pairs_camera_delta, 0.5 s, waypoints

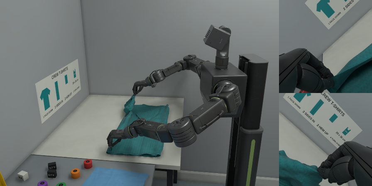R -28 7 1829, -36 85 38, -92 -40 2, 0, tips 11 40 104, 18 43 106, 4 39 105, -10 38 102, -23 39 91. L -144 265 1401, -41 83 39, 90 44 0, 0, tips 14 -32 105, 19 -43 106, 7 -43 106, -11 -38 102, -23 -40 92. Base. Camera 775, -3 -94 -34

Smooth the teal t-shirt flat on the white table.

R: position x=+40 y=+19 z=-2 rotation rx=+0.4 ry=-0.6 rz=+1.8 thumb thumb_x=+6 thumb_y=+30 thumb_z=-18 index index_x=-2 index_y=-20 index_z=-10 middle middle_x=+1 middle_y=-8 middle_z=-5 ring ring_x=+0 ring_y=+0 ring_z=+0 little little_x=+0 little_y=+0 little_z=+0 | L: position x=+8 y=+6 z=-1 rotation rx=+0.3 ry=-0.5 rz=+1.3 grip=+1 thumb thumb_x=+3 thumb_y=-33 thumb_z=-18 index index_x=-3 index_y=+20 index_z=-10 middle middle_x=-3 middle_y=+10 middle_z=-6 ring ring_x=+0 ring_y=+0 ring_z=+0 little little_x=+0 little_y=-1 little_z=+0 | base forward=+0 left=+0 turn_left=+0.0
